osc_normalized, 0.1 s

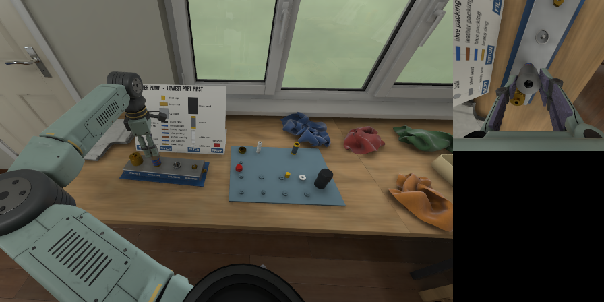R 657 406 859, 0 0 -100, -88 -47 0, 41. Base. Camera 236 18 1320, 70 16 -69, 22 -98 0

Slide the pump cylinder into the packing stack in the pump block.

[0.002, 0.001, -0.005, 0.000, 0.000, 0.000, 0.51, 0.000, 0.000, 0.000]
